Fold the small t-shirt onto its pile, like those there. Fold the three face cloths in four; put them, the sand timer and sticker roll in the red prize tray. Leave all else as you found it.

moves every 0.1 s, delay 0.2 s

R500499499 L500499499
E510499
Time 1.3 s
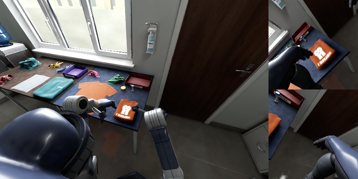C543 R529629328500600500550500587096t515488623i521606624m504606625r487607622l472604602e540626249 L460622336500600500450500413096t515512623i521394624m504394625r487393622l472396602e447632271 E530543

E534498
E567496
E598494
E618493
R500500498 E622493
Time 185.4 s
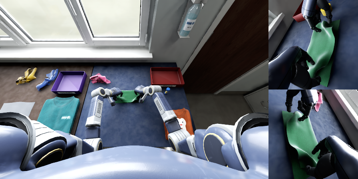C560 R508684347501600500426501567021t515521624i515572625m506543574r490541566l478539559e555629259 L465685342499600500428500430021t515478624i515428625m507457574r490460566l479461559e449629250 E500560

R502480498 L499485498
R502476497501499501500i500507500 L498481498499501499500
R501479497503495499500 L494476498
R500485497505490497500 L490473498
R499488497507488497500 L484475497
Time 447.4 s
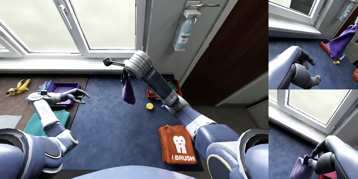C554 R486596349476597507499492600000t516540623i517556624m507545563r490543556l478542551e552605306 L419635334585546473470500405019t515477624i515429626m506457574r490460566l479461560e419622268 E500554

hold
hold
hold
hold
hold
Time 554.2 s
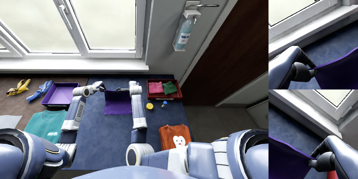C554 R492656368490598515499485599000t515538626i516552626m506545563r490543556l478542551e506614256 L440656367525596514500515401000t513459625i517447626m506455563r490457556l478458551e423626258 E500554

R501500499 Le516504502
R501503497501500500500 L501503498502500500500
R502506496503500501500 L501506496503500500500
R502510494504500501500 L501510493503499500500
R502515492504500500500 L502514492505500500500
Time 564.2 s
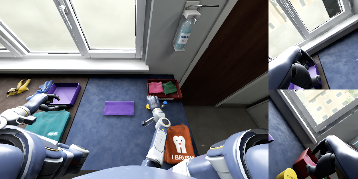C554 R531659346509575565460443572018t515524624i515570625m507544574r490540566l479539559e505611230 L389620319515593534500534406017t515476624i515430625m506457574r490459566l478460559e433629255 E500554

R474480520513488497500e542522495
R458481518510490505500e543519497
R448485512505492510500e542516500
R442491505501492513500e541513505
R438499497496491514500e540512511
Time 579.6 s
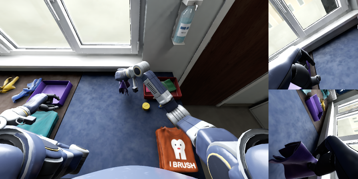C554 R478627369496588547400496499001t514532625i517551626m507545563r490543556l478542551e554613297 L388620319515593534500534406017t515476624i515430625m506457574r490459566l478460559e433629255 E500554

R504499503
hold
hold
hold
hold
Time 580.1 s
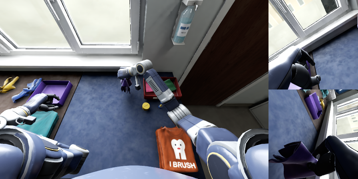C554 R481627372495588548400495499001t514532625i517551626m507545563r490543556l478542551e555613298 L388620319515593534500534406017t515476624i515430625m506457574r490459566l478460559e433629255 E500554

hold
R501500498
hold
hold
hold
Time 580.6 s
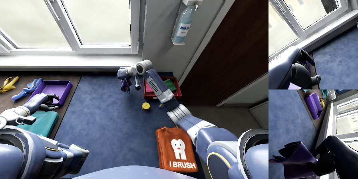C554 R481627372495588548400495499001t514532625i517551626m507545563r490543556l478542551e555613298 L388620319515593534500534406017t515476624i515430625m506457574r490459566l478460559e433629255 E500554

hold
hold
hold
hold
hold
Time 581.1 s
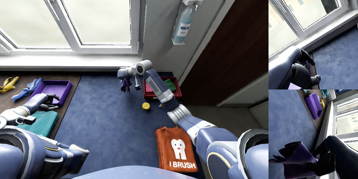C554 R481627372495588548400495499001t514532625i517551626m507545563r490543556l478542551e555613297 L388620319515593534500534406017t515476624i515430625m506457574r490459566l478460559e433629255 E500554

R504500501
R507502504501500501500
R510504507501500502500
R514505509500500503500
R518506512501500503500
R521508514501500504500
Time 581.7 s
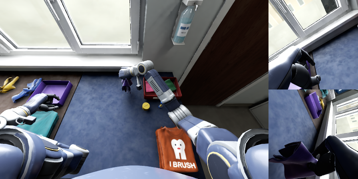C554 R483628374494587548400494499001t514532625i517551626m507545563r490543556l478542551e556613297 L388620319515593534500534406017t515476624i515430625m506457574r490459566l478460559e433629255 E500554

R522509513501500504500
R523509511501500504500
R523510510501500504500
R524510509501500505500
R524510508501500506500
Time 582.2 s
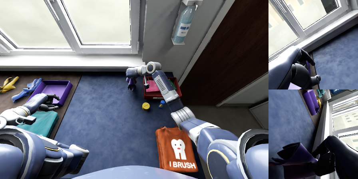C554 R494633381489586549401487499001t514532625i517552626m507545563r490543556l478542551e560614295 L388620319515593534500534406017t515476624i515430625m506457574r490459566l478460559e433629255 E500554

R525510507501500506500
R525510506500500506500
R525510505500500506500
R526510502501501506500e509502495
R527510500500500506500t505532486
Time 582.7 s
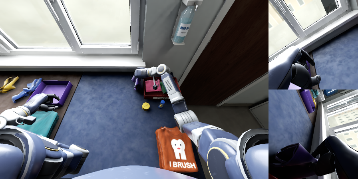C554 R506639386480584550403477499001t514533624i517552626m507545563r490543556l478542551e563616292 L388620319515593534500534406017t515476624i515430625m506457574r490459566l478460559e433629255 E500554

R527508499500500507500
R527507499500500507500
R527508499500500507500
R527508500500500507500
R527509499500500506500
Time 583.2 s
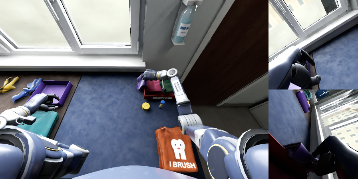C554 R520644387470581551406465500000t513533624i517552626m507545563r490543556l478542551e567617289 L388620319515593534500534406017t515476624i515430625m506457574r490459566l478460559e433629255 E500554

R526509499500500505500
R526509499500500505500
R526509499500500504500
R526510499500500503500
R525509499500499503500
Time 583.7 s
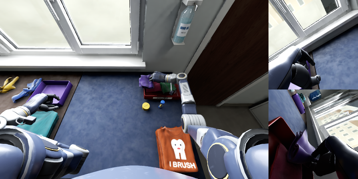C554 R534649387461577551411455500000t513533624i517552626m507545563r490543556l478542551e570616289 L388620319515593534500534406017t515476624i515430625m506457574r490459566l478460559e433629255 E500554

R522508500
R518507500500500501500
R513505499
R509503499500500501500
R505501499
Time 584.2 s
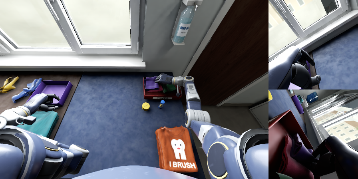C554 R547654387457575551413451499000t513534624i517552626m507545563r490543556l478542551e574612293 L388620319515593534500534406017t515476624i515430625m506457574r490459566l478460559e433629255 E500554

hold
hold
hold
R500502498
R500505497499501500500
R500505498
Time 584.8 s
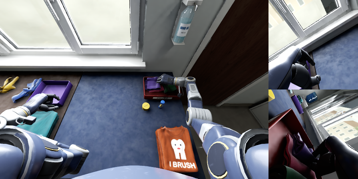C554 R549655387457575551413450499000t513534624i517552626m507545563r490543556l478542551e575610295 L388620319515593534500534406017t515476624i515430625m506457574r490459566l478460559e433629255 E500554

Ri507466482
R500500499t504522492i504477489m500499502r500499502l500499501
Rt503505498i501499498m500500506r500498506l501499503
Rt502493500i498517500m500499510r500499506l501498507
Rt502490500i498517499m500499509r500498508l500498504
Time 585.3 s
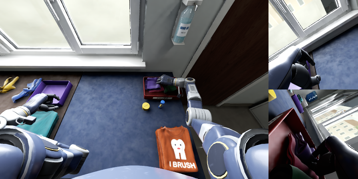C554 R549657387457575550413450500000t513533624i517552626m507545563r490543556l478542551e575610295 L388620319515593534500534406017t515476624i515430625m506457574r490459566l478460559e433629255 E500554

Rt502489501i498515498m500500502r500499505l500499502
Rt501492500i499507499m500500502l500500502
Rt501495500i500501500
Ri500498501r500500501
Rl500500501
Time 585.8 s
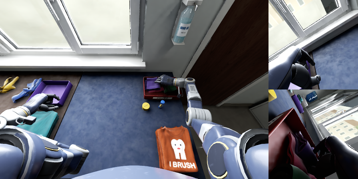C554 R549657387457575550413450500019t515523624i515572625m507544572r490540565l478540557e575610295 L388620319515593534500534406017t515476624i515430625m506457574r490459566l478460559e433629255 E500554

R500498499t501499500i500498500
Rt501500501
R500497499t500501501l501500501
R500496499
R500496499t500502500l501499501
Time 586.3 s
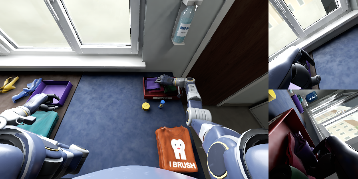C554 R549657387457575550413450500020t516522624i515569625m507543574r490540566l478540559e575611294 L388620319515593534500534406017t515476624i515430625m506457574r490459566l478460559e433629255 E500554

R500496499
R500496499
Rt499501500
hold
hold
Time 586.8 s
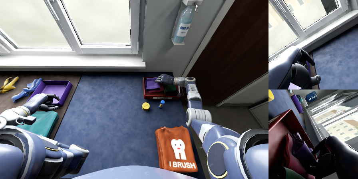C554 R549655387457575550413450500018t516524625i515569625m507543574r490540566l479539560e575611294 L388620319515593534500534406017t515476624i515430625m506457574r490459566l478460559e433629255 E500554

R501495498500500498500
R503491497500499497500
R504487495499499495500
R503484493498499494500
R502479491497500493500
R501476488496500493500e507505488
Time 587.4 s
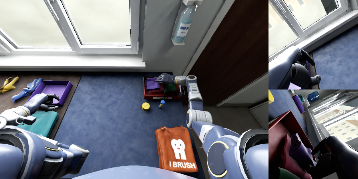C554 R550652386460577549411454500017t515524625i515569625m507543574r490540566l479539560e576612292 L388620319515593534500534406017t515476624i515430625m506457574r490459566l478460559e433629255 E500554

R500475484495501493500
R499475482494502495500
R497476480493502496500
R497478479493502496500
R496480477494502496500
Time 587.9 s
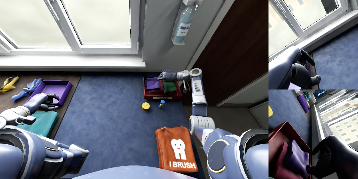C554 R551639379471586543406466505017t515524625i515569625m507543574r490540566l479539560e578615286 L388620319515593534500534406017t515476624i515430625m506457574r490459566l478460559e433629255 E500554

R495481476494502496500
R494482476494502496500
R494484476494502496500
R494487478495502497500
R494490481496501498500
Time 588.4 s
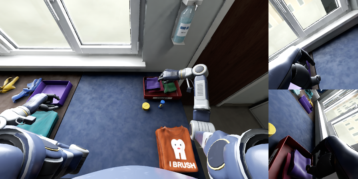C554 R549629367480592534404475512017t515524625i515569625m507543574r490540566l479539560e578618281 L388620319515593534500534406017t515476624i515430625m506457574r490459566l478460559e433629255 E500554

R495493486497500498500
R497495490498500499500
R498497495
R500499498500500500500
hold
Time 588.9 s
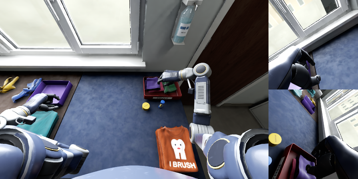C554 R546624358485595528403480516017t515524625i515569625m507543574r490540566l479539560e577620278 L388620319515593534500534406017t515476624i515430625m506457574r490459566l478460559e433629255 E500554

hold
R500499499
Rt500496500i500505501m499500504
Rt500485502i500515502m499504522
Rt500473501i503527501m498526544
Rt500469498i507529498m498549546
Rt500477496i508521497m499553528
Rm502540509
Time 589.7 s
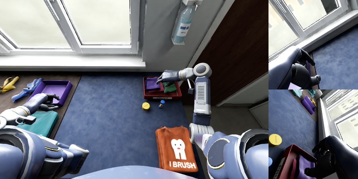C554 R546624357485595528403480516040t515510627i515584627m505547597r490540566l479539560e577620278 L388620319515593534500534406017t515476624i515430625m506457574r490459566l478460559e433629255 E500554

Ri503504499m502521500
hold
hold
hold
R501500496499500499500t500514502i500492501m500491500
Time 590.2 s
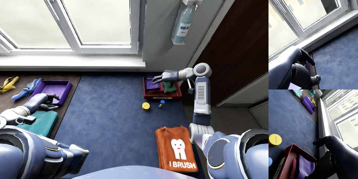C554 R546624357485595528403480516096t515488623i524606624m506605625r490540566l479539560e577620278 L388620319515593534500534406017t515476624i515430625m506457574r490459566l478460559e433629255 E500554

R501500494t500518502i500488501m500488500
R501500491498499498500i500487500m500488500
R502501489497498498500t500511500i500489500m500488500
R503503487497498497500t500504500i500488500m500488500
R503505485497497496500t500506500i500494500m500490500
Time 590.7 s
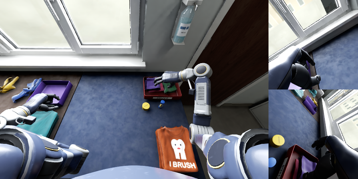C554 R546624354487596525403483515074t515504625i524592625m506594625r490540566l479539560e577620278 L388620319515593534500534406017t515476624i515430625m506457574r490459566l478460559e433629255 E500554

R503505484496497496500i500495500m501495500
R503506485496497497500i499500500m501500500
R503507486496497497500t501507500i500497500m500498500r500500498l500501498
R503508487496498496500t501500500i500499500m500499500r500500499l500501500
R502508487496498496500t500504500i500496500m500496500l500500499
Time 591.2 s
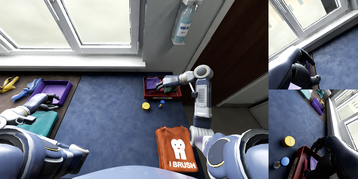C554 R548627347492598518401490511057t515511625i523583625m507584625r490540566l479539560e577621275 L388620319515593534500534406017t515476624i515430625m506457574r490459566l478460559e433629255 E500554

R502509487496498496500t500497500i501500500m500499500r500500501l500500501
R503511488497498497500i500501500m500501500
R502512489498498498500l500500501
R502512491498499498500i500501500m500501500
R501510492499499498500
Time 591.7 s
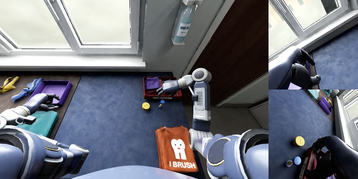C554 R550633340498599512400497508055t515512625i524582625m506582625r490540566l479539559e576622272 L388620319515593534500534406017t515476624i515430625m506457574r490459566l478460559e433629255 E500554

R501507494
R501505496499500499500
hold
hold
hold
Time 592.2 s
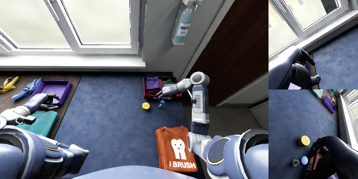C554 R550638337501600510400500507056t515511625i524582625m506582625r490540566l479539560e574624269 L388620319515593534500534406017t515476624i515430625m506457574r490459566l478460559e433629255 E500554

hold
R500503499
R500506499
R500509499
R501512500501500500500
R500515500
R500517499t500504500i500496500m500496500
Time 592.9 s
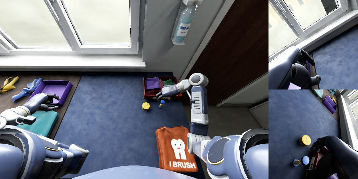C554 R550640337501600509400500507056t515511625i524582625m506582625r490540566l479539560e574625268 L388620319515593534500534406017t515476624i515430625m506457574r490459566l478460559e433629255 E500554

R500516499i500495500m500495500
R500513499t500504500
R500509499t500503500i500499500m500499500
R500506500t500508499i499497500m500497499r500500498l500500498
R500504499t500501500i500499500m500499500r499500500l501500500
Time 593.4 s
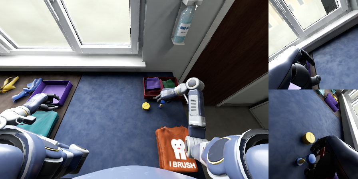C554 R550649337501599510400500507048t515515625i524578625m506578625r490540566l479539560e571626265 L388620319515593534500534406017t515476624i515430625m506457574r490459566l478460559e433629255 E500554

R500501499r500500501
Rr500500501l500500501
Rm500501500
Rt500505500i500496500m500496500
Rt500506500i500495500m500495500
Ri500495500e504498500
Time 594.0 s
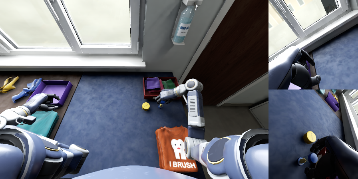C554 R550650337501599510400500507045t515517625i524577625m506577625r490540566l479539560e570626264 L388620319515593534500534406017t515476624i515430625m506457574r490459566l478460559e433629255 E500554

Rt500505500i500495500m500495500
Rt500505500i500495500m500495500
Rt500505500i500495500m500495500
Rt500505500i500495500m500495500
Rt500505500i500495500m500495500
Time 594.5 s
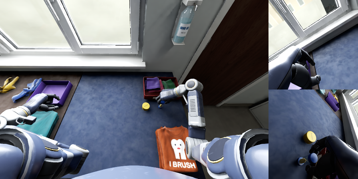C554 R550651337501599510400500507030t515524625i524569625m506570625r490540566l478539560e571626264 L388620319515593534500534406017t515476624i515430625m506457574r490459566l478460559e433629255 E500554

Rt500505500i500495500m500495500
Rt500501500i500499500m500495500
Rt500505498i499498499m500499499
Rt500510497i499496498m500498498r500501498l500500498
Rt501513496i499495498m500497498r500500497l501500497
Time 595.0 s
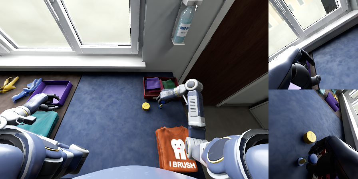C554 R550651337501599510400500507021t515528625i524564626m506564626r490540566l478539560e571626264 L388620319515593534500534406017t515476624i515430625m506457574r490459566l478460559e433629255 E500554

Rt501510497r500500497
Ri499494499m500496499r500500497l501501497
Rr500500497
Rr500500497l500500498
Rr500500497l500500498
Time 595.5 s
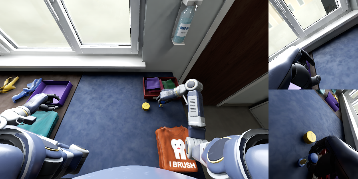C554 R550651337501599510400500507019t515531624i524565625m507564625r490540563l479539557e571626264 L388620319515593534500534406017t515476624i515430625m506457574r490459566l478460559e433629255 E500554

hold
Rt501509498r500501497l500501498
hold
R500498499
R500495499m499496498r500501498l500501498
R500490499
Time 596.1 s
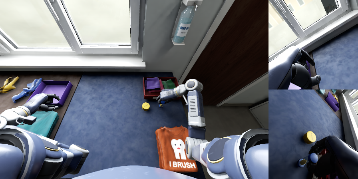C554 R550651337501599510400500507019t515530624i524564626m507564625r490541558l478541553e571626264 L388620319515593534500534406017t515476624i515430625m506457574r490459566l478460559e433629255 E500554

R501485499
R502480499500499499500r499502499
R503475501
R504471503
R509473507
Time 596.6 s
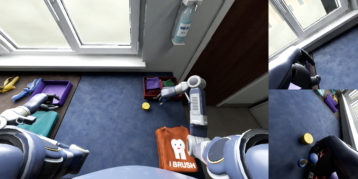C554 R551643337501599510400501506019t515530624i524564626m506563625r490543556l478542551e573625266 L388620319515593534500534406017t515476624i515430625m506457574r490459566l478460559e433629255 E500554

R515478512
R520483516e524484517
R522487518e530480514
R524493518e527480512
R524497518e519483512
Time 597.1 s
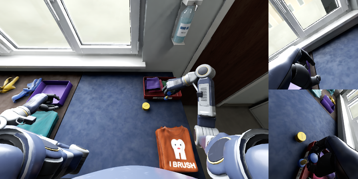C554 R558631344501599510400501506019t515530624i524564626m506563625r490543556l478542551e582619275 L388620319515593534500534406017t515476624i515430625m506457574r490459566l478460559e433629255 E500554

R524499519
R524500519
R524501519
R524502518
R523505517
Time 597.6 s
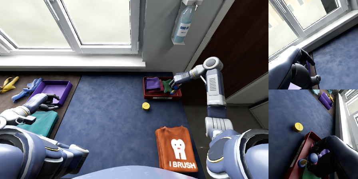C554 R571630355501600510400501506019t515530624i524564626m506563625r490543556l478542551e592609282 L388620319515593534500534406017t515476624i515430625m506457574r490459566l478460559e433629255 E500554

R521510514
R514518509
R508525505
R503525502
R501521500
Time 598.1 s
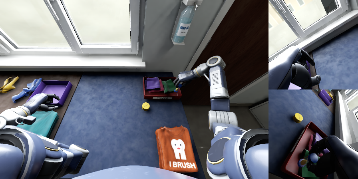C554 R581636362501600510400500506019t515530624i524564626m506563625r490543556l478542551e594603288 L388620319515593534500534406017t515476624i515430625m506457574r490459566l478460559e433629255 E500554

R500516499
R500511498
R500505498t500509498i499493498
R500501499
hold
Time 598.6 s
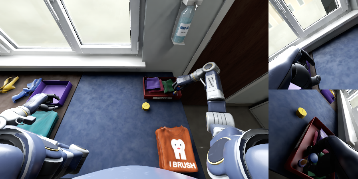C554 R582646363501599510400501506019t515530624i524564626m506563625r490543556l478542551e593605287 L388620319515593534500534406017t515476624i515430625m506457574r490459566l478460559e433629255 E500554

hold
hold
hold
R499499499
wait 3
R500500499
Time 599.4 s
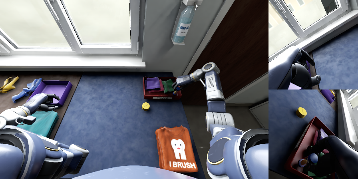C554 R582646363501599510400501506019t515530624i523564625m506563625r490543556l478542551e593606287 L388620319515593534500534406017t515476624i515430625m506457574r490459566l478460559e433629255 E500554

R500501499
R500503499
R500504499500501501500
R500504499
R500504498
R500503498
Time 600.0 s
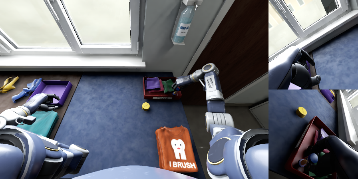C554 R582648363501599510400500507019t515530624i523564625m506563625r490543556l478542551e592606287 L388620319515593534500534406017t515476624i515430625m506457574r490459566l478460559e433629255 E500554

R500502499
hold
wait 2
R500500499
R501501499
hold
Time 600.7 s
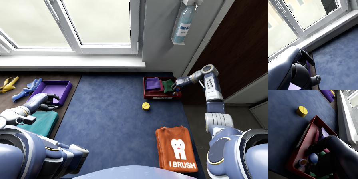C554 R582649363501599510400500507019t515530624i523564625m506563625r490543556l478542551e592606286 L388620319515593534500534406017t515476624i515430625m506457574r490459566l478460559e433629255 E500554

Rt502509498m501497500
hold
hold
R500501500
R499502500
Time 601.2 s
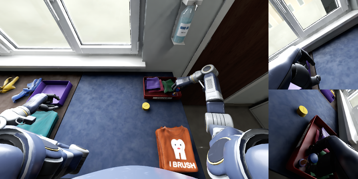C554 R582650363500599510400500507019t515530624i524564625m506563625r490543556l478542551e592606287 L388620319515593534500534406017t515476624i515430625m506457574r490459566l478460559e433629255 E500554

R499502499499500500500
hold
hold
R500503498500499499500t501507499i499495499m500498499
R501504498t500502500i500498500m500499500
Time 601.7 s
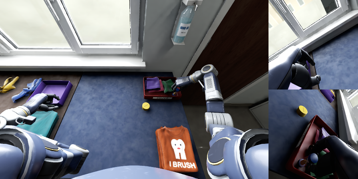C554 R582650363500600510400500507018t515530624i524564625m507563625r490543556l478542551e592606287 L388620319515593534500535406017t515476624i515430625m506457574r490459566l478460559e433629255 E500554

Rt500499500i500501500m500501500
Rt500498500i500503500m500503500
Rt500497500i500504500m500504500
Rt500496500i500505500m500505500
Rt500489500i500511500m500512500r500498504l500498504
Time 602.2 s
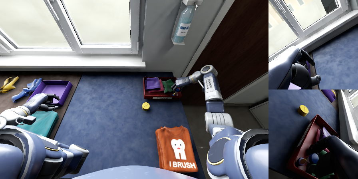C554 R582651363501600510400501506021t515528625i524565625m507564625r490543556l478542551e592606287 L388620319515593534500534406017t515476624i515430625m506457574r490459566l478460559e433629255 E500554

Rt500488500i500512500m500512500l500499503
Rr500498507l501498506
Rr500500504l501499504
Rr500500502l500500503
Rt500497500r500500502l500500502
